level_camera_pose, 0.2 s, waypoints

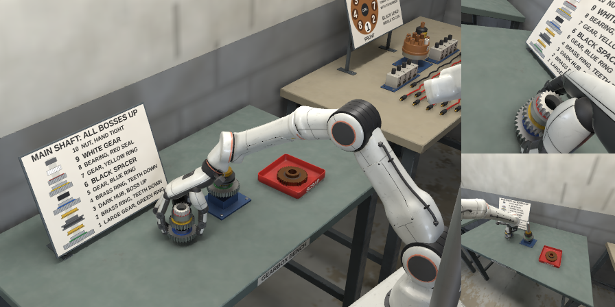R -127 1166 1410, -2 98 -19, -99 0 13, 76, tips 21 17 177, 34 115 178, 9 115 178, -14 59 81, -31 59 73. Base. Camera 1202, 1 54 84, 100 -1 0
R468791602498598481401500513076t500500500i500500500m500500500r500500500l500500500 B500500500

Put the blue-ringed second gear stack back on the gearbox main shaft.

R468789603497598481401500513061t503539493i498482498m500479495r500502499l501500499
